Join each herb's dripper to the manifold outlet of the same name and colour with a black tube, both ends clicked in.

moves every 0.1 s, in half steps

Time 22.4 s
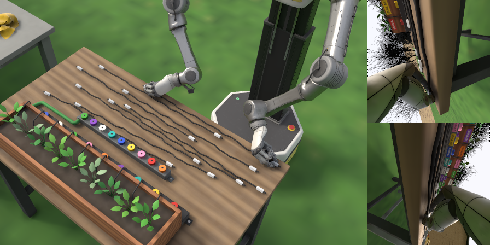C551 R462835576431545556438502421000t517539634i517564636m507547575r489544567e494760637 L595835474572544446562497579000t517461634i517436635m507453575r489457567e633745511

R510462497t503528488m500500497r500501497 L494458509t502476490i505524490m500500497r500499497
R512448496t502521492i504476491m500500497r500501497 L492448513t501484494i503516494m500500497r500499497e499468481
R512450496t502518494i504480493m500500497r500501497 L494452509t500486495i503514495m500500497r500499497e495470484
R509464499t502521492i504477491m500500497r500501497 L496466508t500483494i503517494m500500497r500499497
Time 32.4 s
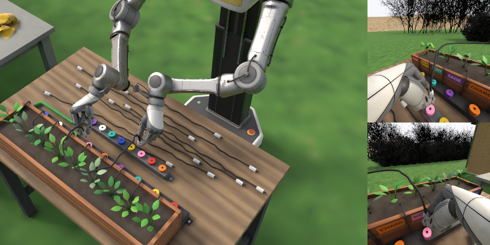C551 R407806487509581442403495478001t517539634i517563636m507548567r489547560e440758610 L462806476451584476462504592001t517461634i517436636m507451568r489453560e563749507

Rt506517494 Lt494485494
Rt506517494 Lt494485494
Rt506517494 Lt494485494
Rt506517494 Lt494485495
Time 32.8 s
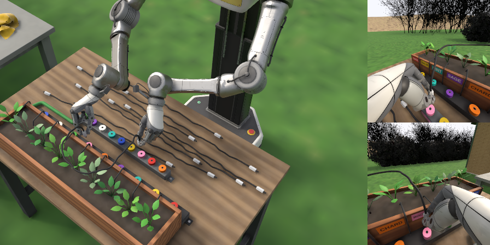C551 R407806487509581442403495478001t517539634i517563636m507548567r489547560e440758610 L462806476451584476462504592001t517461634i517436635m507451568r489453560e563749507

Rt506517494 Lt494485495
Rt506517494 Lt494485495
Rt506517494 Lt494484494
Rt506517494 Lt494484494
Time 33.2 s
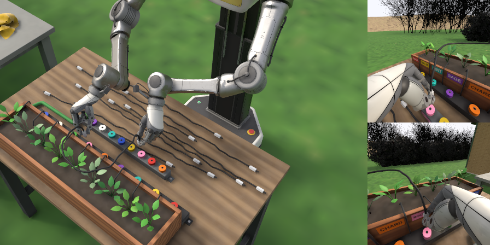C551 R407806487509581442403495478001t517539634i517563636m507548567r489547560e440758610 L462806476451584476462504592002t517461634i518437635m507451568r489453560e563749507

R502508503494500502500t506517494 L502510503t494484494
R504532505486502505500t506517494 L505534504498498501500t494485495
R505548506484500505500t506518494i503481493 L507550502496498501500t494485495
R506546505t506518494 L504546502t494485495e494530529
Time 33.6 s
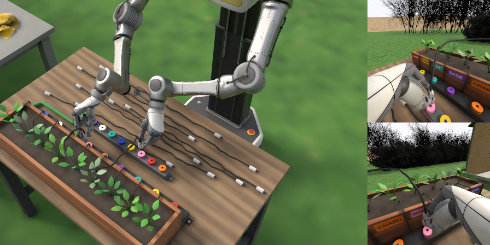C551 R408811487507577437403491479001t517539634i517563636m507548567r489547560e444762611 L463812476451583474461505592002t517461634i518436635m507451568r489453560e563752509

R502532503496500501500t506518494 L501532502t494484494e494526526
R504522502t506517494i503482493 L502522503t494484494e496518518
R502516503t506517494 L502514503t494484494e494510512
R501510502t506517494 L503510500t494485495
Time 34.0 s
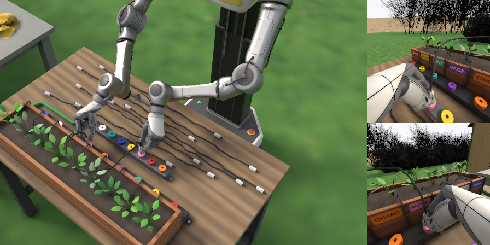C551 R408817487507576435403491479001t517539634i517563636m507548567r489547560e447764610 L463818476451583474461506592001t517461634i517436636m507451568r489453560e563757513

R501510502t506517495 L501510502t494485495
R501512502t506517495 L501514502t494485495
R502510503t506517494 L503512500t494485494
R501508502t507520492i504479492 L503510500t495481493i503519492
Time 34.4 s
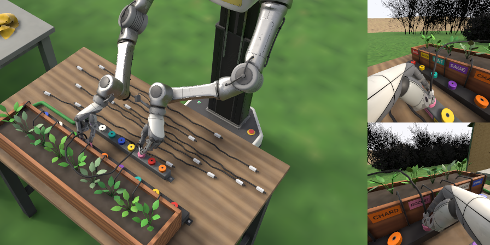C551 R408819487507576435403490479001t517539635i517563636m507548567r489547560e448764609 L463820476451583474461506592001t517461634i518436636m507451568r489453560e562757514

Rt507523491i505476490 Lt495478491i503523490
Rt507526489i505472487 Lt495475490i504526488
Rt507529488i506469486 Lt496472488i505529486
Rt508532485i507466483 L501504502t497469486i506532484
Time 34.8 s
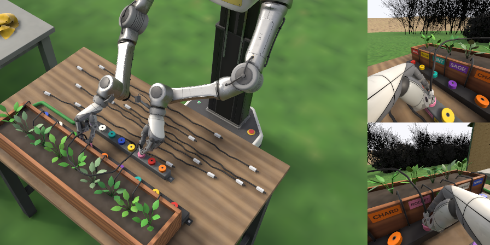C551 R408820487507576435403491479000t517540634i517563636m507548567r489547560e448764609 L463821476451583474461506592001t517461633i519437635m507451568r489453560e562758515

Rt508533484i507465482 Lt497468485
Rt508533484 Lt497468485
Rt508533484 Lt497468485
Lt496468485i505532483
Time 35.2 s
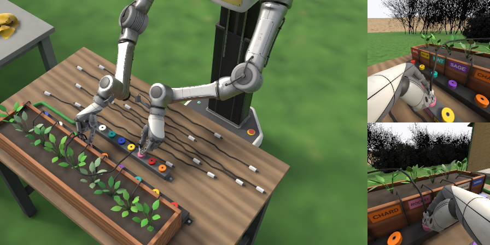C551 R408820487507576435403491479000t517540634i517563636m507548567r489547560e448764609 L463821477451583474461506592000t517460633i518437635m507451568r489453560e562758515

Lt496468485
Lt496468485
Lt496468485i505533483
R500506503501500502500 Lt495468485
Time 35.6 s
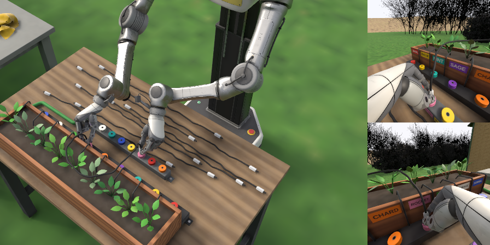C551 R408820487507576435403490479000t517540634i517563636m507548568r489547560e448764609 L463821477451583474461506592000t517460633i518437635m507451568r489453560e562758515

R500510503499500506500 L500510500496500498500t495468485
R500516503498500511500 L500516500491500494500t495468485
R500522503498502511500 L501522502488500494500t495469485
R500526503498502511500 L504526499489500495500t494469485
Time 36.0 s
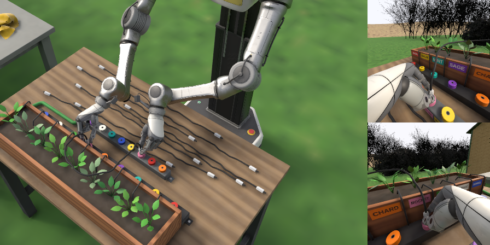C551 R408821487502575433404484479000t517541634i517564636m507548568r489547560e451765608 L463821477452582468462513591000t517460633i519437635m507451568r489453560e560758516

R497528502499500508500 L505530496494500495500t494469485
R494532502500500507500t504532485 L504534495496498495500t504469486i505532484
R494532502t504532485 L501530494498498497500t504469486
Rt504532485 Lt503469486
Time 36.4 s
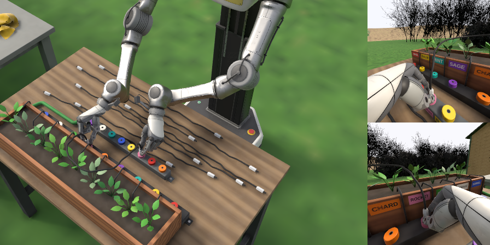C551 R408823488499574433404479479000t517542633i517565636m507548568r489547560e453765606 L463823477453581465462517591000t517460633i518436635m507451568r489453560e558759518

R494510499502502493500t503531485i507463481 L504518495507500500500t504469486
R494502499505502486500t503531485 L504510495514500502500t503469486
Rt504531485 L504508495t503469486
R500502500t504531485 Lt504469486
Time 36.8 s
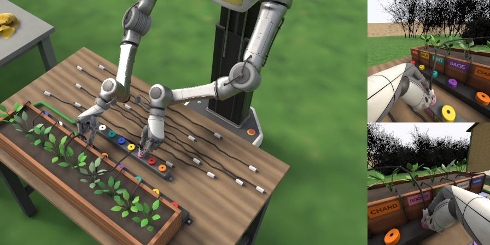C551 R408823487503575434403486479000t517541633i517564636m507548568r489547560e452765607 L463823477452583470462511592000t517460633i517437635m507451568r489453560e560759517

Rt504532485 Lt504468486
Rt504532485 Lt504468486
Rt504532485 Lt504468486
Rt504532485 Lt504468485
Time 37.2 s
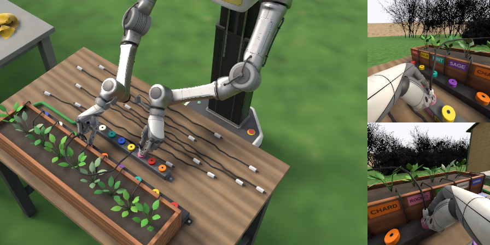C551 R408822488503575434403486479000t517541634i517564636m507548568r489547560e452765607 L463823477452583470462511592000t517460633i517437635m507451568r489453560e561759517

Rt504532485 Lt504468485
Rt504532485 Lt504468485
Rt504532485i507464482 Lt504468485
Rt504532485 Lt504468485
Rt504532485 Lt504468485
Rt504532485 Lt504468485
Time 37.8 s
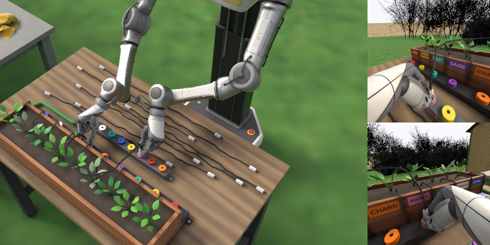C551 R408822488503575434403485479000t517541634i517564636m507548568r489547560e452765607 L463823477452583470462511592000t517460633i517437635m507451568r489453560e561759517

Rt504532485 Lt504468485
Rt504532485 Lt504468485
Rt503525489i505472488 Lt504468485
R501500502t501509497i502490497 Lt504468485
R501496502t500499500i499500500 Lt504468485
R501496502i499500500 Lt504468485
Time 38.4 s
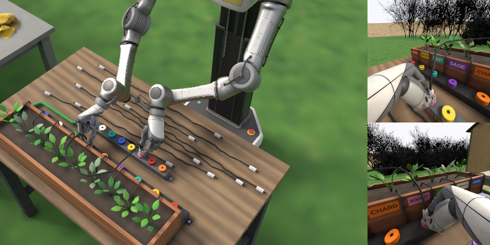C551 R408822488503575434403486479001t517540634i517565637m507548568r489547560e451765608 L463823477452583470462511592000t517460633i517437635m507451568r489453560e561759517

R500494500i499500500 Lt504468485
R499480496509502496500t500500499i500500499 Lt504468485
R499466491519500489500t500498499i500502499 Lt503468485
R501460487524500485500t499495500i499505499m500499503r500498503 Lt503468485
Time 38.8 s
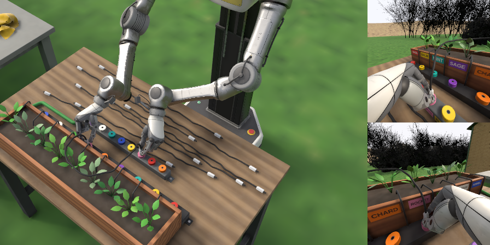C551 R407819487505579439403490479004t516537633i517567636m507548568r489547560e449763607 L463823477452583470462511592000t517460633i517437635m507451568r489453560e561759517

R502466489524500485500t499494500i500504499m500499505r500497507 Lt503468485
R504478492516500491500t499496501i500501500m500497506r500497507 Lt503468485
Ri500499500m500500506r500499506 Lt503468485
R500496497503498500500m500500504r500499504 Lt503468485
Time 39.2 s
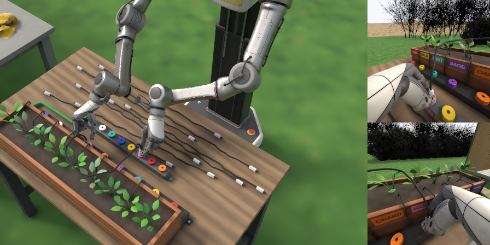C551 R408814486511584448402499479009t516532634i516570636m507546574r489544568e446759604 L463823477452583470462511592000t517460633i517437635m507451568r489453560e561759517

Rm500500503r500500503 Lt503468485
Rm500500502 Lt503468485
Rt500502500i500498500m500501504 Lt503468485
R500500503t501505500i501495500 Lt503468485
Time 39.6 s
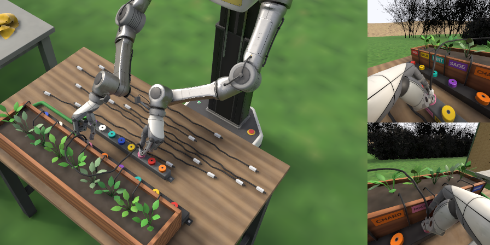C551 R408814486511585448402499478008t516533634i516568636m507547579r489544571e446759603 L463823477452583470462511592000t517460633i517437635m507451568r489453560e561759517

R499500506t501505500i501495500 Lt503468485
Rt501505500i501495500 Lt503468485
Rt501504500i501495500 Lt503468485
R503500500t501504500i500495500 Lt503468485
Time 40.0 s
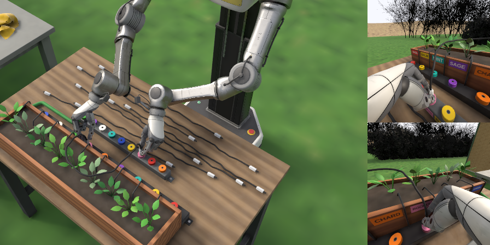C551 R408814486511585448402500478000t517539634i518561636m507547580r489544571e446759604 L463823477452583470462511592000t517460633i517437635m507451568r489453560e561759517

Rt501504500i500494500 Lt503468485
Rt500504500i500494500 Lt503468485i506531484
R501504502t501506500i501493499 Lt503468485
R501512502t501507499i500497499e501496494 Lt503468485
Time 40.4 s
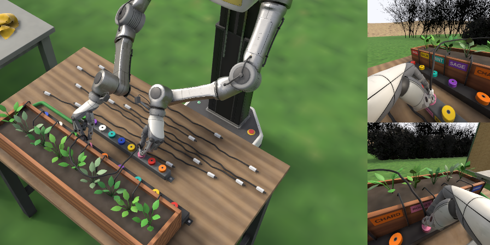C551 R408814487511585448402499478000t517540636i517559637m507547580r489544571e446759604 L463823477452583470462511592000t517460633i518437635m507451568r489453560e561759517

R502520503t501511497i502489497 Lt504468485
R500526503t503525489i505472488m500500497r500500498 Lt504468485
R501532504t503525489i505471487r500500497 Lt504468485
R501536504t502520493i504477491m500500496r500500497 Lt504468485
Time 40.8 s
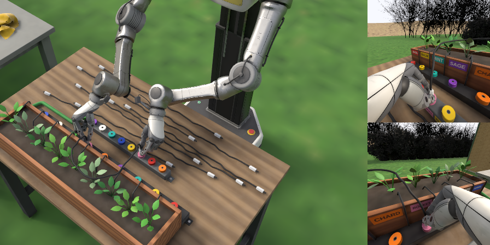C551 R408816486511584447403499478000t517542635i518559636m507547577r489544569e446759604 L463823477452582470462511592000t517460633i518437635m507451568r489453560e560759517

R501540504t501514495i502483494m500500497r500500497 Lt504468485
R500540507t501509497i502488496 Lt504468485
R500534507t501510497 Lt504468485
R500534507t501510497m500500501r500500501 L500510497t504468485
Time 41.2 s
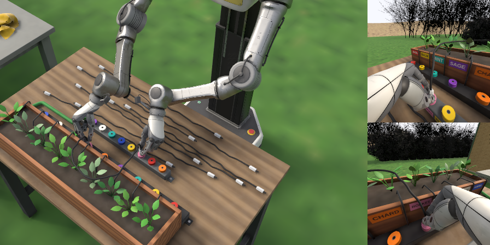C551 R407817487511584447403499478000t517541635i518558636m507547575r489544566e447759603 L463823477452582470462511592000t517460633i518437635m507451568r489453560e560759517

R500532507t501510497 Lt504468485
R502528503t501510497 Lt504468485
R503522500 Lt504468485
Lt504468485
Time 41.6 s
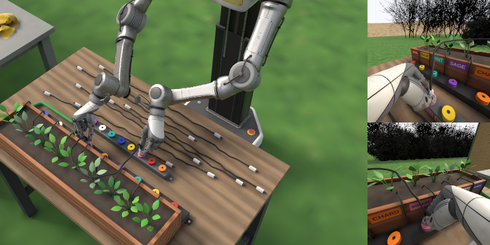C551 R407817487511584447403499478000t517540635i518558636m507547576r489544568e447759603 L463823477452583470462511592000t517460633i518437635m507451568r489453560e560759517

R503522500t501511497 Lt504468485
Rt501511497 Lt504468485
Rt501511497 Lt504468485
R504520502t501511497 L502510499503498500500t504468485
R501508502t501511497 L502506499507498502500t504468485e501494494
R501496502t501510497 L502500499510500503500t504468485
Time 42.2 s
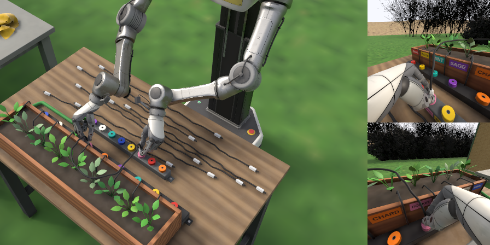C551 R408817487511584448402499478000t517541635i518558636m507547576r489544568e446759604 L463823477451583471461509592000t517460633i518437635m507451568r489453560e561759516

R501492502t501511497 L503496500t504468485
R502490503t501511497i501488496 L503494500503500500500t504468485
Rt502513496i502487495 L501492502t504467484i505531485
Rt501514496i502485495 Lt504467484i505530485
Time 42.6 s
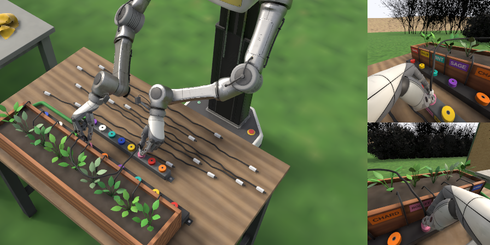C551 R407816487511585449402500478000t517540635i518558636m507547576r489544568e445759605 L463822477451583474461506592000t517461633i518437635m507451568r489453560e562758515

Rt502515495i503484494m500500499r500501499 Lt504467484
Rt502516495i503483494m500500497r500501498 Lt504467484
Rt502518494i503482493r500501497 Lt504467484
Rt502518494i502481493m500500497r500500497 Lt504467484
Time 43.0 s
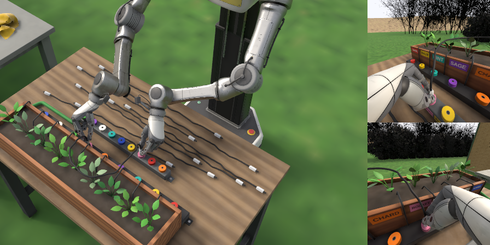C551 R407816487511585449402500478000t517540635i518558636m507547573r489545565e445759605 L463822477451583474461506592000t517460633i518437635m507451568r489453560e562758515

R501494502t502519493i503479492m500500497r500501497 Lt504467484
R502492503t502521493i504479492 Lt504467484
Rt503523492i504478491m500501498r500501498 Lt504467484
Rt503524491m500501498 Lt504467484
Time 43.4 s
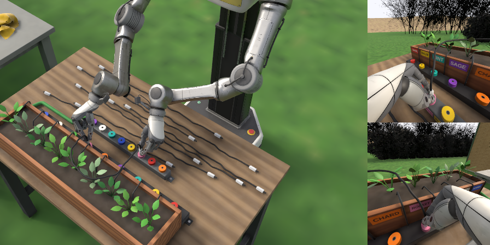C551 R407815487511585449402500478000t517540635i518557636m507548570r489546562e445759605 L463822477451583474461506592000t517460633i518437635m507451568r489453560e562758515

Rt503525491i505476490 Lt504467484
Rt503526490i504475489r500500499 Lt504467484
Rt503527489i505474488 Lt504467484
Rt503528489i505473488 Lt505467484
Rt503528488i505471487 Lt505467484
Rt504529488i506470486r500500501 Lt505467484
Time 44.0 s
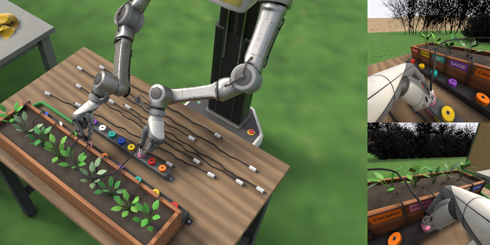C551 R407815487511585449402500478000t517540635i518557636m507548569r489546561e445759605 L463822477451583474461506592000t517460633i518437635m507451568r489453560e562758515

Rt504531487i506469485m500500501 Lt505467484
Rt504532486 Lt505467484
Rt504533485i506468484 Lt505467484
Rt504534485i506467483r500500501 Lt504470486i504528487
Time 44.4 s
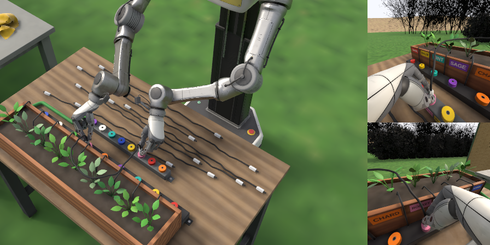C551 R407815487511585449402500478000t517540635i518557636m507548570r489546562e445759605 L463822477451583474461506592000t517460633i518437635m507451568r489453560e562758515

Rt503528488i505473487m500499502r500499502 L501496502t502486495i502513495
Rt501511495i502491495m500499505r500498505 L501498502t500501500i499500500
Rt499494499i499508499m500500507r500498507 Li499499500
Rt498490499i498512499m500500507r500499507
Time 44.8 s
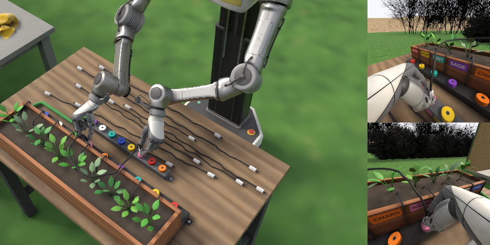C551 R408815487511585448402500478000t517539634i518562635m507548576r489544568e445759605 L463822477451583474461506592004t516463634i517435636m507451568r489453560e562758515

R501488504t498488500i498512499m500500506 L505496504t500500499i500499500
R500490510t499493500i499507500 L509490506t500501500i500499500
R499474518t500498500i500502500 L517474510t499506500i500495499m500501502r500501502
R495454531t500501500e468496531 L526456516i499495499m500502507r500502505
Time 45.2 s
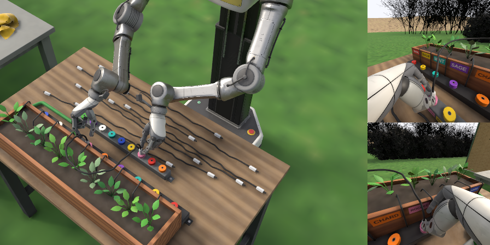C551 R407811489511585448402499478013t515530634i517571635m507547581r489544571e444759607 L465819478451583474461506592008t516466634i517432635m507451569r489454562e564758514

R493432545i500499500e454492546 L541434522m500501504r500501506
R492416553e452488553 L550416528i499499500m500501507r500501506e548482467
R491406559e452484553 L556410529t500501501m499500506r500501505e548478467
R494406559503498500500i500501500e454480549 L556412529500500497500i500499501m499500507r500502505e543478471
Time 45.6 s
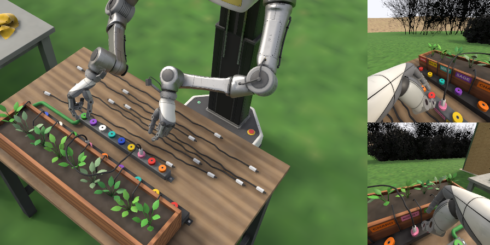C551 R405794500511585448402499478012t515531634i517570635m507547581r489544571e434758619 L475802483451583474461506592012t515469634i516429635m507453578r489456569e575754508

R502418558511496505500i500501500e458476538 L550434521499504488500t500499500i500502500
R516432553517494510500t501510498i501490498m500500498r500500499e465472523 L540462508497508480500t500494499i500505499m500500501r500501501
R525448548523492515500t500501500i499499500m499500500r500499500 L534490495499512471500t500499500i500501500
R530460548529490516500t500505499i500496499m499500500 L529508489498514467500t500499500i500501500
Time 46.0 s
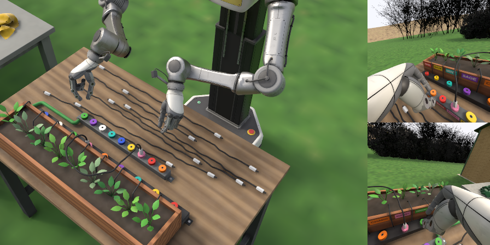C551 R408781511505591459404494474006t516535633i517567635m507547580r489543571e426753626 L483796484462589476469512594009t516466634i517430635m507453580r489457571e580750503

R529470550532488516500t501515495i502486495m500500497r500500498 L527516486497516462500t501490497i502510497m500500498r500499498
R526476556533486518500t500497501i500502501m500499500r500501500 L527516486497516462500t500501500i500501500m500500501r500499500
R519482560533488518500r500500501 L525516487497516462500t500495499i500504499m500500501
R514484564533488518500t498490503m500500502e475472510 L525516490497516462500t499507502i499495502m500500501r500500501e485476486
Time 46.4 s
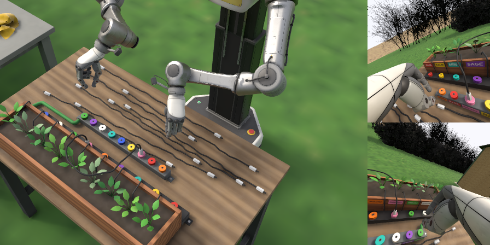C551 R412777523496598480407489464006t516534634i517567635m507547580r489543571e422748629 L490800481485596477484521597002t516463633i517435634m507453580r489456571e579745500

R510488565533488518500e475470513 L525518490497514462500t499504501i499497501e485476486
R510490565533488518500 L525516487497514465500e485478489
R508498561533488518500 L525518487497516465500e486480491
R503508555531488519500 L525518487499516464500
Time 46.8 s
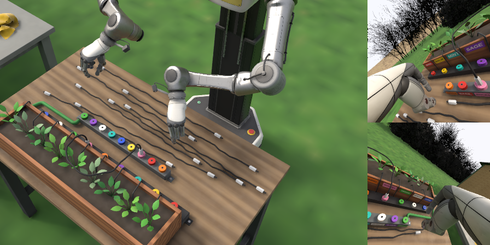C551 R413776537483599501413486453009t516533634i517568635m507547580r489543572e417743632 L495804478508596475501525597009t516467634i517432635m507453580r489456571e577741497

R495526544531488519500 L526520488497516462500
R484542536533488518500 L526520488497516462500
R480552530533488518500 L526520488497516465500
R478556528530490518500 L525520490497516465500
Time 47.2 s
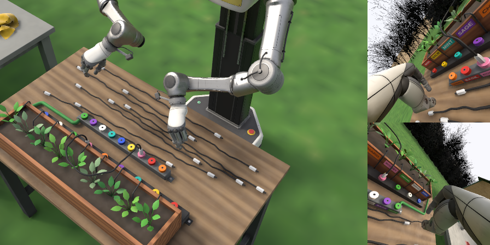C551 R409785545469593521419486443009t516533634i517568635m507547580r489543572e416742633 L501809475529591470519525595009t516467634i517432635m507453580r489456571e574738497

R480558527530490518500e501498492 L525522490499516464500
R480558527531488519500 L526522488497516462500
R478558528530488520500 L526520488496514464500e476492500
R478558528529488519500 L527522490497514465500e477494502
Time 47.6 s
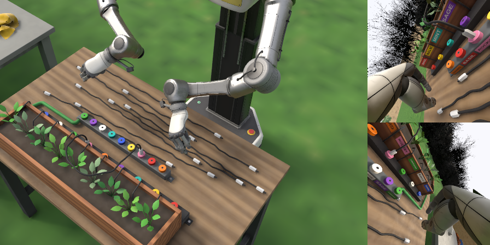C551 R403797551455581537426489434009t516533634i517568635m507547580r489543572e417742632 L507813472549579464535520591009t516467634i517432635m507453580r489456571e570737497

R478558528530488518500 L527522490499516464500
R478558528530488518500 L527522490499516464500
R480560530529488519500 L527524490497516465500
R478560531529488519500 L527524490496516464500
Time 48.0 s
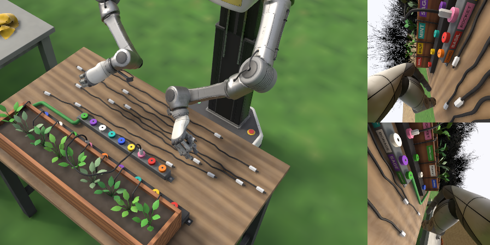C551 R398809557441564549433495426009t516533634i517568635m507547580r489543572e419745631 L513818469563564456550510586009t516467634i517432635m507453580r489456571e567737498

R477558529529488519500e514514482 L529522489497516462500
R477556529529490519500e516514481 L529522492499514464500
R482546523523490515500e515516484 L524518492497512472500
R489534518517492510500e513514491 L518514494499510481500
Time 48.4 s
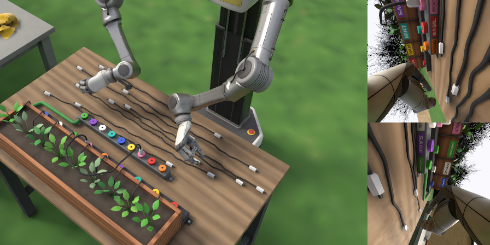C551 R393819563431547555439502421009t516533634i517568635m507547580r489543572e422748628 L519821467572547448559499581009t516467634i517432635m507453580r489456571e564738499

R495518511509496506500 L510506497499506488500
hold
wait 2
R501498502
hold
